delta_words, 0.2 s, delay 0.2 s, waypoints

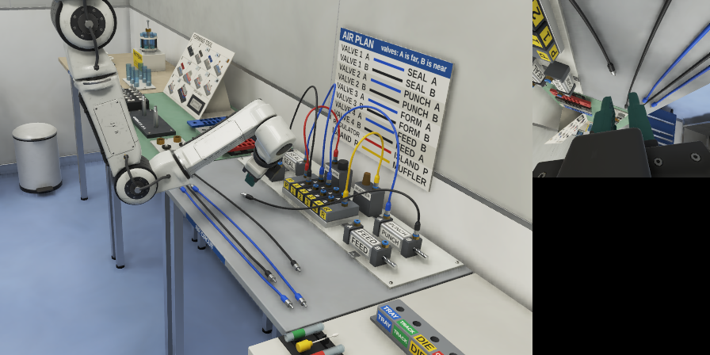R 2 646 1394, -21 76 62, -61 39 -69, 20. Base. Camera 1615, 2 42 91, 100 -5 0

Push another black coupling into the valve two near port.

R right 3 down 14 away 22 tipnear 4 ccw 1 tipleft 4 B500500500
